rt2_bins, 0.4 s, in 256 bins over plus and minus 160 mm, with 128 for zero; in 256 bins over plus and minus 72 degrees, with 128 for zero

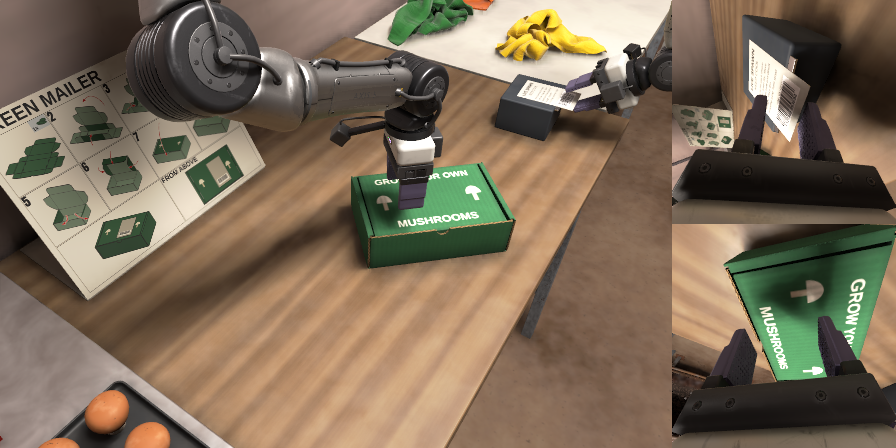R 170 4 928, 4 -1 -100, -98 21 -4, 67. L -1 481 890, -64 -51 -57, 45 35 -82, 36. Base. Camera 756 -327 1476, -68 25 -69, 36 93 -1

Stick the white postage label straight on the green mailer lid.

0 72 117 136 126 120 128 232 124 124 131 129 128 128 255 128 128 128
